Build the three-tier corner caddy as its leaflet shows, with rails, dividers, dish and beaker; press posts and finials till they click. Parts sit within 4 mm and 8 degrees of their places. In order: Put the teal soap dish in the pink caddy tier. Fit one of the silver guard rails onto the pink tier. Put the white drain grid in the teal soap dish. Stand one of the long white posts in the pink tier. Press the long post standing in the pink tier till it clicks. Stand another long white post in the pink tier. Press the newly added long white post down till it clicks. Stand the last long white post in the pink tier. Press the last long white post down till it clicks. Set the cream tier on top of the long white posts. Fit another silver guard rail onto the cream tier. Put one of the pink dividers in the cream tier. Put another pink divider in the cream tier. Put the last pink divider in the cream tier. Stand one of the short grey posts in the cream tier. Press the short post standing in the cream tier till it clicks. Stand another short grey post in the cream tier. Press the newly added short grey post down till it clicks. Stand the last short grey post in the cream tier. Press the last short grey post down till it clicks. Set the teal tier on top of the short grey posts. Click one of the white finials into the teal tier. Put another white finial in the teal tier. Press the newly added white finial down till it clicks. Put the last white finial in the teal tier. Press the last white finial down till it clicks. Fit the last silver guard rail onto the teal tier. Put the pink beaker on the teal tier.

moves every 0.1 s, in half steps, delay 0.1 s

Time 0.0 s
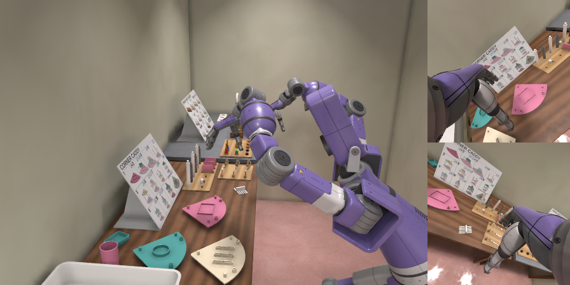C518 R566622667500600500405500530096t515488623i521606624m504606625r487607622e658604664 L511615583500600500595500470096t515512623i521394624m504394625r487393622e546607512

hold
R500496500 L500494500
R502484500e502486500 L502484500e496502511
R504468499e504468499 L504468499e493498518
R502458500500500502500e505454497 L502458500500500502500e497484517
R500450500e503448493 L502450500e504474518
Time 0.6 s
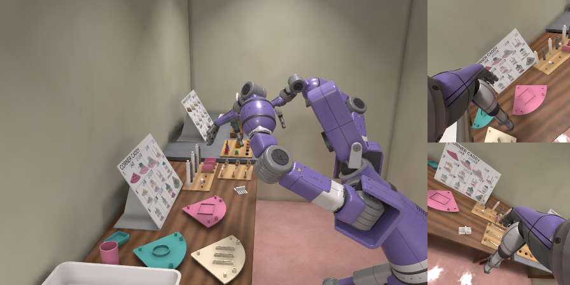C518 R567617667500600500405500530096t515488623i521606624m504606625r487607622e658601664 L512609583500600500595500470096t515512623i521394624m504394625r487393622e546606515

R500450500e501450494 L502450500e506470519
R500450500e501452494 L500452500e508468517
R500462500e501458496 L498462500e504472511
R500460500e501458496 L498460500e506470511
R500462500e502460498 L500462500e504472511
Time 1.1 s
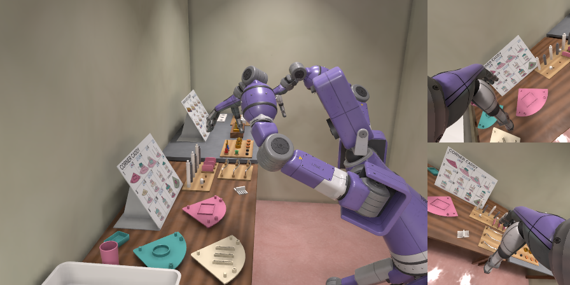C518 R567603666499600500405499530096t515488623i521606624m504606625r487607622e659585662 L512595583499600500595501470096t515512623i521394624m504394625r487393622e547596520

R500462500e502458498 L500462500e504472511
R498462500e499458496 L498462500e506470511
R498462500e499460496 L498462500e506470511
R500462500e500460498 L500464502e505472513
R500464500e500460498 L500464500e505474513
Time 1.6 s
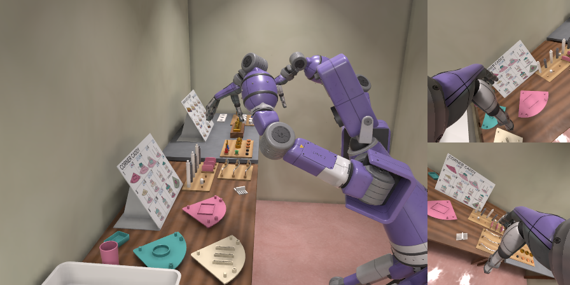C518 R567592666499600500405499530096t515488623i521606624m504606625r487607622e659573661 L512584583499600500595501470096t515512623i521394624m504394625r487393622e549588523

R498472500e500466500 L498474500e502482512
R498484500500500498500e498476502 L496486501500500498500e500490510
R498496500
hold
hold
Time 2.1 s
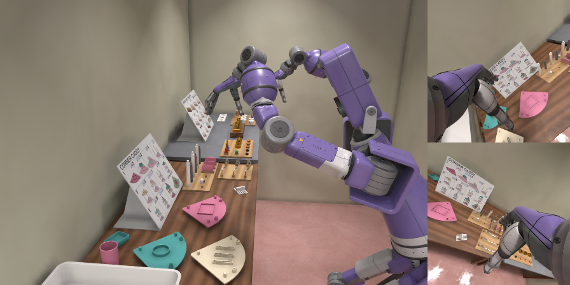C518 R566589667500600500405500530096t515488623i521606624m504606625r487607622e659568661 L511581583500600500595500470096t515512623i521394624m504394625r487393622e549586525

hold
hold
R500500500 B502499501
B509495503
B519490507
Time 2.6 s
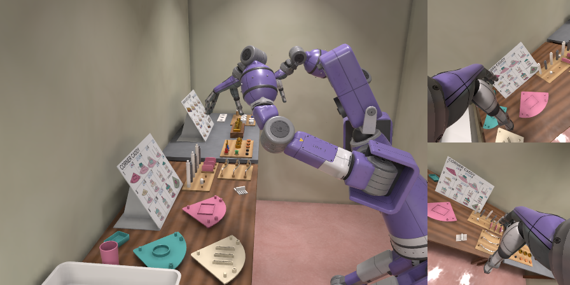C518 R565588667500600500404500529096t515488623i521606624m504606625r487607622e657568663 L511581583500600500595500470096t515512623i521394624m504394625r487393622e548586526

B530484511
B539479515
B546475517
B551472519
B554471520
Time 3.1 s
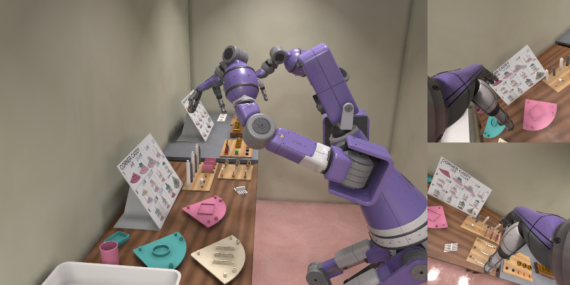C518 R543588678500600500403500525096t515488623i521606624m504606625r487607622e639568676 L493581592500600500597500475096t515512623i521394624m504394625r487393622e536586534

B556471521
B554471520
B551473519
B546476518
B539479515
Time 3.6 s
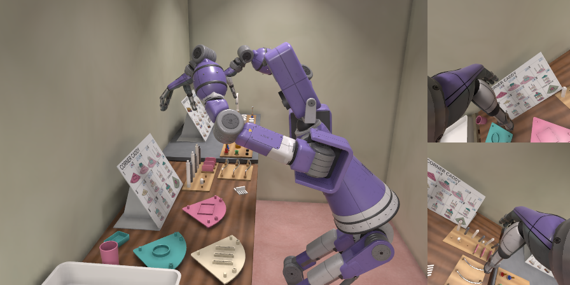C518 R509589693500600500401500517096t515488623i521606624m504606625r487607622e605568698 L465581603500600500598500483096t515512623i521394624m504394625r487393622e513586549

B530483511
B521489508
B511494504
hold
hold
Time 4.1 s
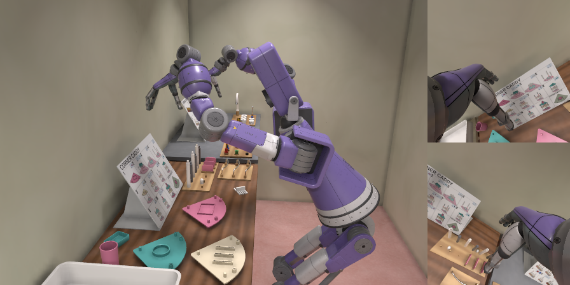C518 R494589698500600500401500514096t515488623i521606624m504606625r487607622e587568708 L454581607500600500599500486096t515512623i521394624m504394625r487393622e501586556

hold
hold
hold
hold
hold
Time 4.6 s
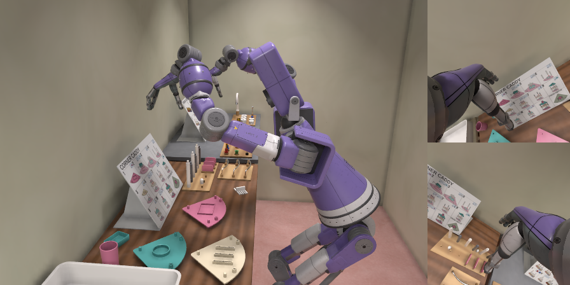C518 R495588698500600500401500514096t515488623i521606624m504606625r487607622e587568708 L454581607500600500599500486096t515512623i521394624m504394625r487393622e501586556

hold
Lr500502501
Li501500500m501500500r500525500
Li502500500m502500500r501555484
Lr502561458
Li502500500r502540445
Lr502513462
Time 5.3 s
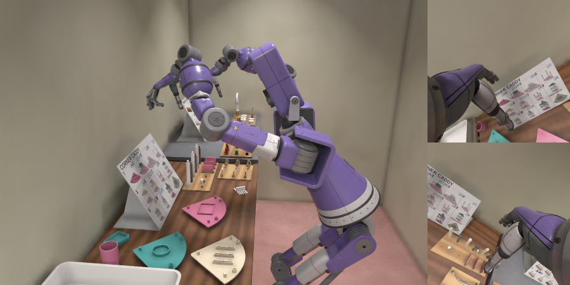C518 R495588698500600500401500514096t515488623i521606624m504606625r487607622e587568708 L454581607500600500599500486096t515512623i523395624m506394625r489458584e501586556

Lr501502483
Lr500500495
L498502496t500497501i500506501m500503500
L487512483500504500500t500491501i500512501m500509500e497506474
L470526463500508500500t500488501i500513501m500512500e494510450
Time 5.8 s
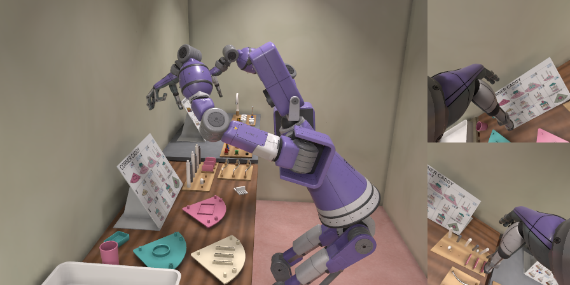C518 R495589698500600500401500514096t515488623i521606624m504606625r487607622e587568708 L453582605500600500599500485095t515509624i524401625m506397625r490459566e501586553

L453542438500510500500t500489500i500505500m500512500e495514424
L441554420500514500500t500496500i500503500m500505500e496524412
L436560415502516500500t500498500e495538424
L434562413502516500500t500499500m500501500e495544438
L432562411500516500500t500498500e500542448
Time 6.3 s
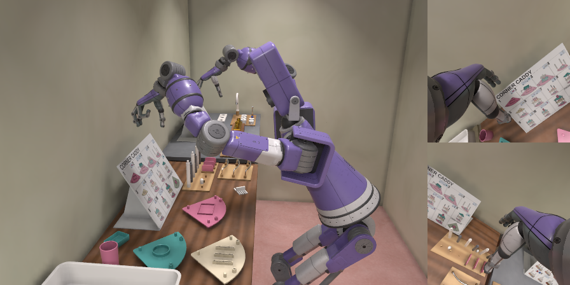C518 R495588698500600500401500514096t515488623i521606624m504606625r487607622e587568708 L438596585500600500596500472076t515499624i524409626m506407625r490459566e500594534

L432562407500516500500e502540456
L434562409500516500500
L434564413500516500500
L437572419500514502500
L443586422500514502500
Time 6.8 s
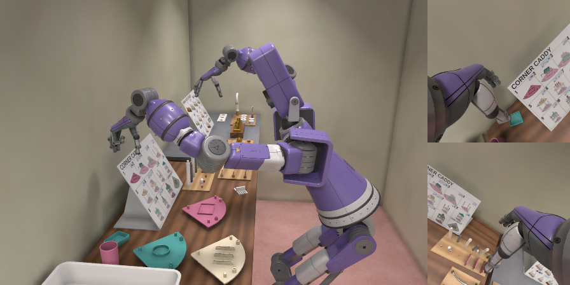C518 R495588698500600500401500514096t515488623i521606624m504606625r487607622e587568708 L419614560501600500591500458075t515498624i524409626m506408625r490459566e500603526

L453600436500512502500
L464610453498508502500
L475618469498506500500
L485624483
L494626492
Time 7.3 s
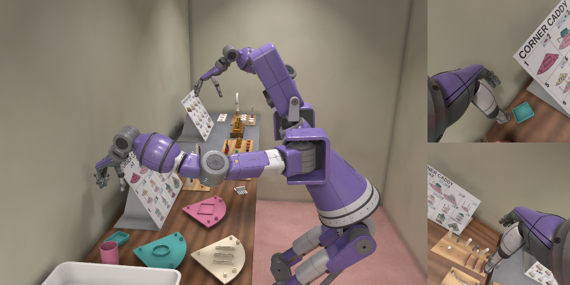C518 R495588698500600500401500514096t515488623i521606624m504606625r487607622e587568708 L411642549501600500587499451075t515498624i524409626m506408625r490459566e500613525

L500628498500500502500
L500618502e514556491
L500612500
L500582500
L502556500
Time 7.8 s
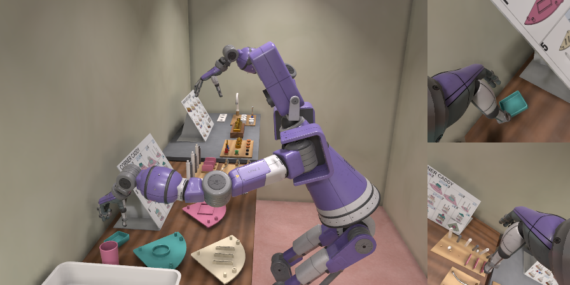C518 R495588698500600500401500514096t515488623i521606624m504606625r487607622e587568708 L410676548500600500587500451075t515498624i524409626m506408625r490459566e503632523

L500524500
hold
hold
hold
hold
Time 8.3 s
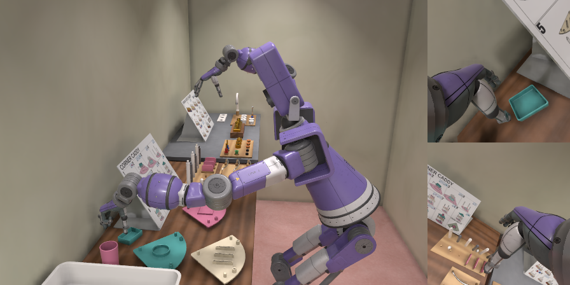C518 R495588698500600500401500514096t515488623i521606624m504606625r487607622e587568708 L410679548500600500587500451075t515498624i524409626m506408625r490459566e503633523

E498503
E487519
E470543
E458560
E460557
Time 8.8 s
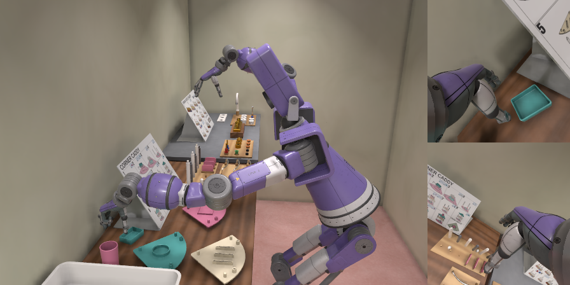C518 R495588698500600500401500514096t515488623i521606624m504606625r487607622e587568708 L410679548500600500587500451075t515498624i524409626m506408625r490459566e503633523

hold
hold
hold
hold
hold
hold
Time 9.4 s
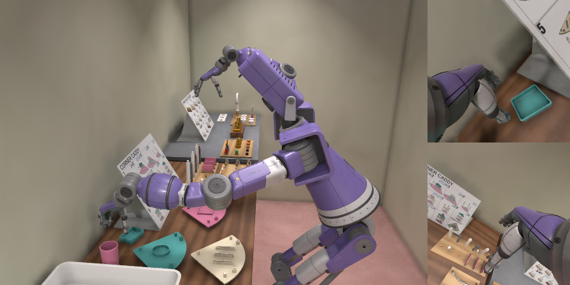C518 R495588698500600500401500514096t515488623i521606624m504606625r487607622e587568708 L410679548500600500587500451075t515498624i524409626m506408625r490459566e503633523

hold
L512500509500498500500
L527500518
L541500525500496500500
L548500530502494500500
L541500525501496498500
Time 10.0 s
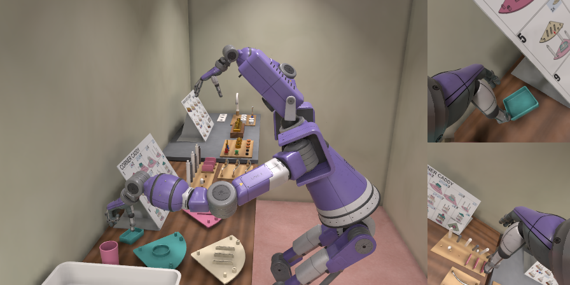C518 R495588698500600500401500514096t515488623i521606624m504606625r487607622e587568708 L417679553499600500588500453075t515498624i524409626m506408625r490459566e507637517

L529500518500498498500
L514502509
hold
hold
hold
hold
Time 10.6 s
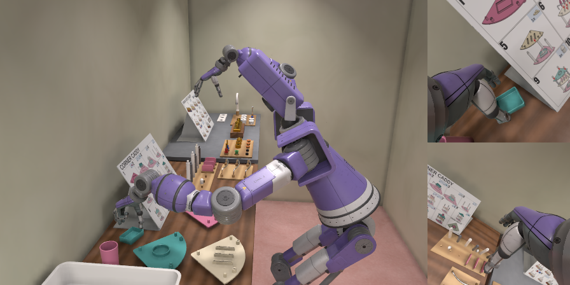C518 R495588698500600500401500514096t515488623i521606624m504606625r487607622e587568708 L422679556500600500589500454075t515498624i524409626m506408625r490459566e510639513

L500524500
L500548502t500497500i500502500m500503500
L500554500t500494500i500504500m500505500
L500544500i500504500
L502526500t500495500i500504500m500505500
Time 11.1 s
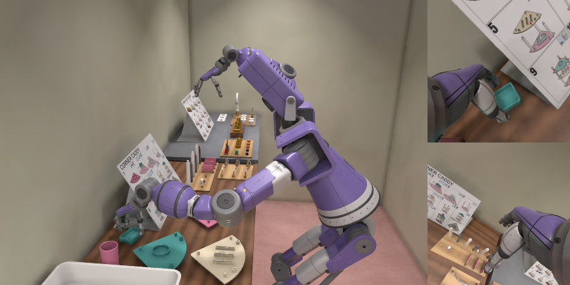C518 R495588698500600500401500514096t515488623i521606624m504606625r487607622e587568708 L422688556500600500589500454068t515494624i524411626m506412625r490459566e511643514

Lt500495500i500504500m500505500
Lt500495500i500504500m500505500
Lt500495500i500504500m501505500
Lt500496500i500505500m501505500
Lt500496500i500505500m500505500
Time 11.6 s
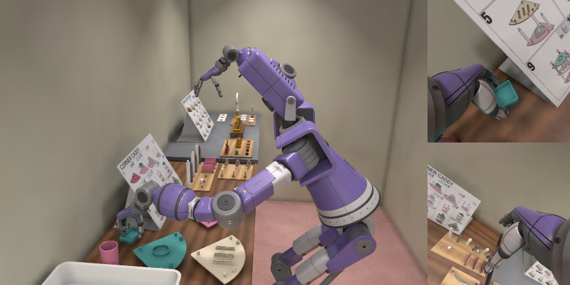C518 R495588698500600500401500514096t515488623i521606624m504606625r487607622e587568708 L422690556500600500589500454054t515488624i524418626m507419625r490459566e511644514

Lt500501500i500505500m499500500
Lt500499500i500501500m500501500
Lt500492499i500502499m500504499r500500499
Lt501484498i499505499m500507498r500500497
L500496500t501481498i499508499m500509498
L500482500r500500497
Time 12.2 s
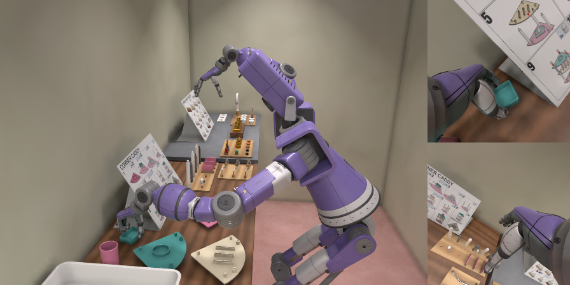C518 R495588698500600500401500514096t515488623i521606624m504606625r487607622e587568708 L422690556500600500589500454052t515487624i524420625m506420625r490459565e511644514

L504466499t501482498i500509499m500510498r500500497
L522464497
L544468494502500500500r500500497e524492453
L568472490e539492438
L586472488r500499497
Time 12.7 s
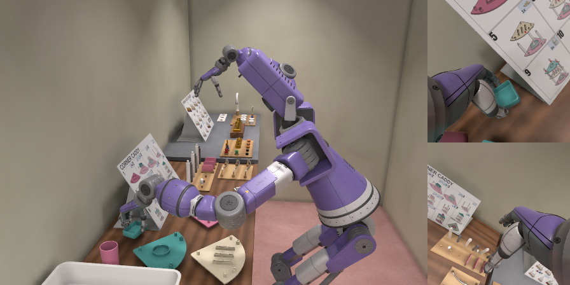C518 R495589698500600500401500514096t515488623i521606624m504606625r487607622e587568708 L427683555500600500589500454051t516486624i524420625m506420625r490459561e514642508

L591472487
L588476488
L568482490r500499498
L542488494
L522496497
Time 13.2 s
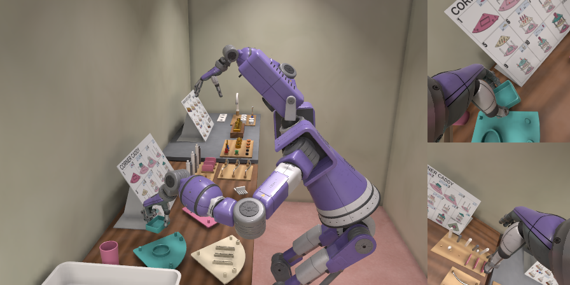C518 R495588698500600500401500514096t515488623i521606624m504606625r487607622e587568708 L449676552499600500589501455051t516486624i524420625m506420625r490458557e527639492

hold
L500500500
hold
hold
R500494500 L500492500
R502482500e502484500 L498480500e501492504
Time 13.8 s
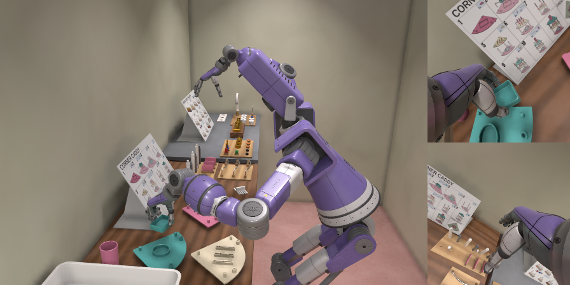C518 R495588698500600500401500514096t515488623i521606624m504606625r487607622e587568708 L452675552501600500589500454051t516486624i524420625m506420625r490458556e528638490

R502470500e504470499 L498468500500500502500e503484505
R502460500500500502500e503460497 L500460500e504474507
R502452500e503456495 L500452500e502470508
R502444500e501452494 L500446500e500466508
R500450500e501452494 L500450500e502464508
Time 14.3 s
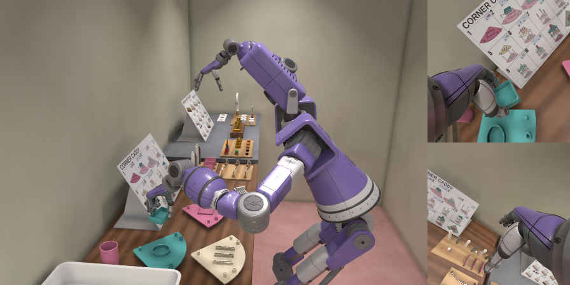C518 R495577698499600500401499514096t515488623i521606624m504606625r487607622e588557707 L452664552499600501589501454051t516486624i524420625m506420625r490458556e529631492

R500456500e503454495 L500454500500500502500e503464505
R500458502500500502500e505456497 L498458500e503464505
R502458500e505456497 L500458500e504464507
R502458500e505454497 L500456500e504462507
R502458500e507452496 L500456500e504458507
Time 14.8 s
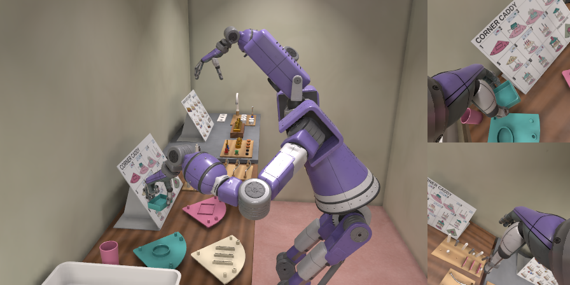C518 R496565698499600500401499514096t515488623i521606624m504606625r487607622e589544706 L452651552499600501589502454051t516486624i524420625m506420625r490458556e530621494

R502460500e507452496 L500460500e506458507
R502456500e507450494 L500456500e506458509
R502454500500500502500e507450494 L500454500499500502500e508456508
R502458500e509450494 L500458500e508458508
R502458500e508450492 L500458500e509458510
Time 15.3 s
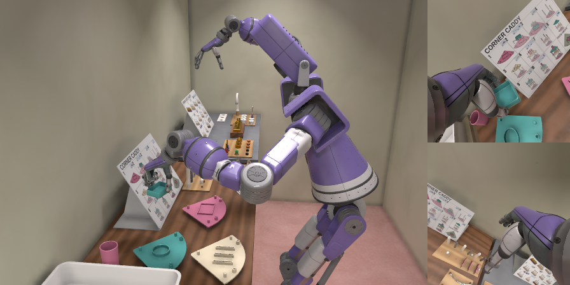C518 R496554698498600501401498514096t515488623i521606624m504606625r487607622e590533704 L452640552498600501589502454051t516486624i524420625m506420625r490458556e531611496

R500460500e506450492 L500460500e509458512
R500464500e506452490 L502464500e511460514
R498466500e506452488 L502464500e512460516
R496470501e503454487 L502472500e513464520
R494480501500500498500e499458486 L500482500500500498500e514468524
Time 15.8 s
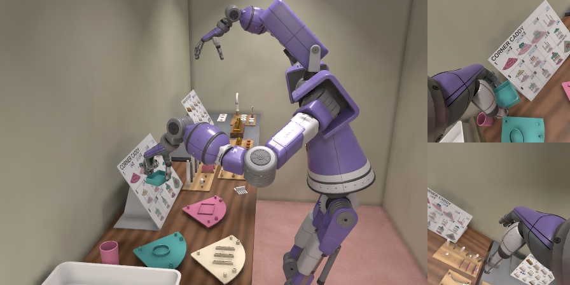C518 R496543698498600501401498514096t515488623i521606624m504606625r487607622e592519702 L452629552498600500589502454051t516486624i524420625m506420625r490458556e534600499

R492494502e495474489 L500496502499500496500e511480522
R492506502500500498500e493492496 L500508502499500496500e506496515
R494510501 L502512500
R500498500500500500500
hold
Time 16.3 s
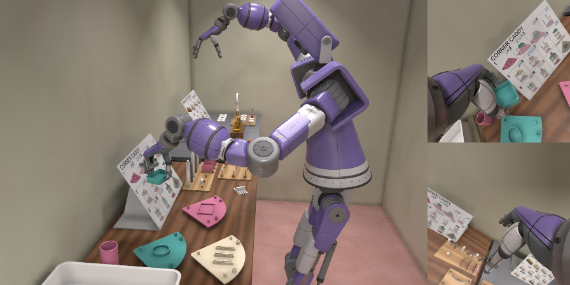C518 R494542698501600500401501514096t515488623i521606624m504606625r487607622e590514700 L452629552501600500589499454051t516486624i524420625m506420625r490458556e536596504

R504494499
L502498501
L509508514500498500500
L521522528500494500500
L538540547500490500500
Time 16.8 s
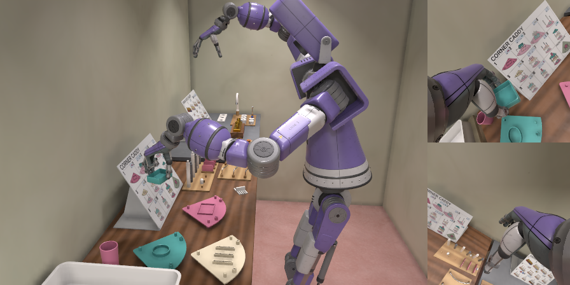C518 R495541698500600500401500514096t515488623i521606624m504606625r487607622e590513699 L454630554500600500590500455051t516486624i524420625m506420625r490458556e537598504

L551552562500488500500
L557558569500486502500
L560564574500486500500
L558564575500486500500
L559566577500486500500
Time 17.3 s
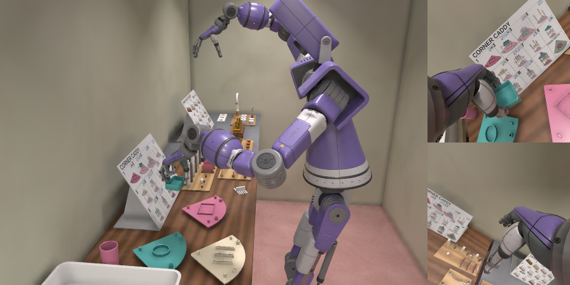C518 R495541698500600500401500514096t515488623i521606624m504606625r487607622e590513700 L468646571500600500594500467051t516486624i524420625m506420625r490458556e543610510

L563568576500484500500
L563566576500484500500
L558564573500486500500
L558564571500486500500
L549560559500488500500
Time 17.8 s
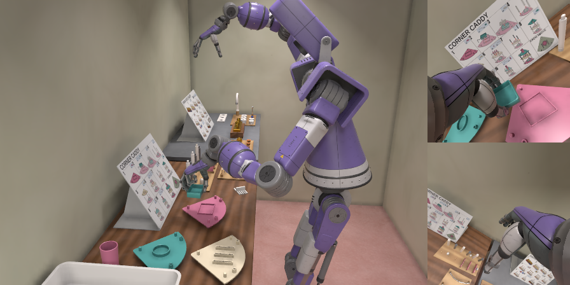C518 R495541698500600500401500514096t515488623i521606624m504606625r487607622e590513699 L485664592500600500598500481051t516486624i524420625m506420625r490458556e550624524

L538558549500492500500
L521550528500496502500
L508538508e508506508
L502522501
L500506498500500500500
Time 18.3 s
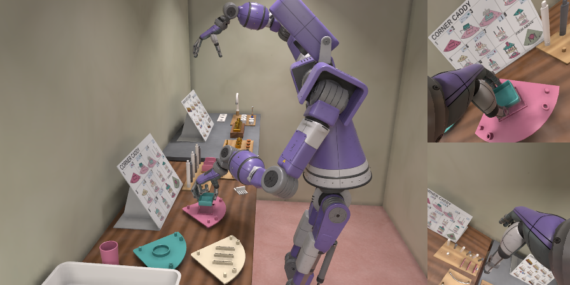C518 R495541698500600500401500514096t515488623i521606624m504606625r487607622e590513699 L492677601500600500599500487051t516486624i524420625m506420625r490458556e554629531

hold
hold
hold
L498512499
L495526497
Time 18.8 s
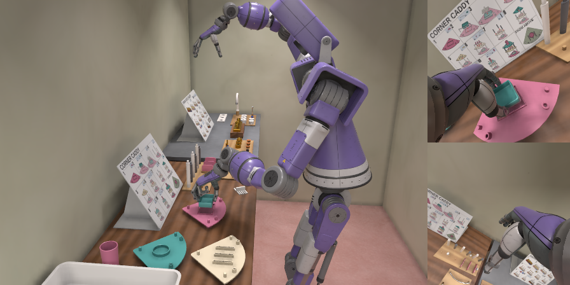C518 R495541698500600500401500514096t515488623i521606624m504606625r487607622e590513699 L492678600500600500599500487051t516486624i524420625m506420625r490458556e554629531

L498528499
L500522500
L500520500
L500516500
L500508500
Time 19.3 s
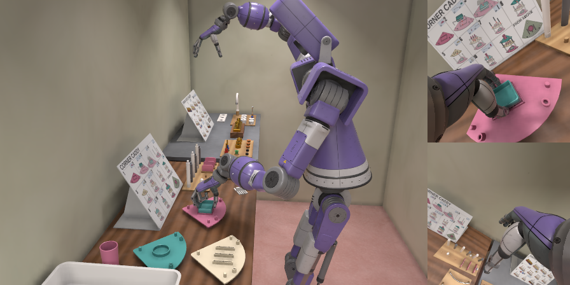C518 R495541698500600500401500514096t515488623i521606624m504606625r487607622e590513699 L491685600500600500599500487051t516486624i524420625m506420625r490458556e555630532

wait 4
Lt501491499i499504500m500505499
L500500500t499500500i500501500m500501500
Lt500501500i500499500m500499500
Lt500502500i500498500m500498500
Lt500501500i500497500m500497500
Lt500502500i500497500m500497500
Lt500508500i500492500m500493500r500501504
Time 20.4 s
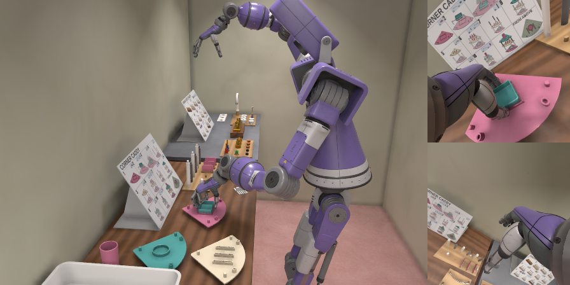C518 R495541698500600500401500514096t515488623i521606624m504606625r487607622e590513699 L492686600500600500599500487057t516489624i524417625m507417625r490458556e556630532

Lt500507500i500494500r500502506
Lm500495500r500502508
hold
R500506502 Lr500500504
R504520509500500498500
